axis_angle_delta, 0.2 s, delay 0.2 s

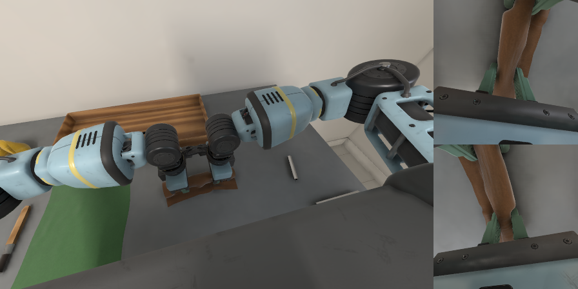R 402 -75 18, 3 7 -100, 100 -1 3, 20. L 402 24 18, 2 -7 -100, -100 2 -3, 31. Base. Head -14 52. Camera 161 -19 499, 60 -15 -78, -25 -97 0

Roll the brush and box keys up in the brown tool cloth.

right position: -0.4 0.0 0.2; rotation: -0.02 -1.00 0.01 11.2; gripper: 1.8
left position: -0.4 0.0 0.6; rotation: -0.02 -1.00 -0.02 11.3; gripper: 2.9
base: 0.0 0.0 0.0
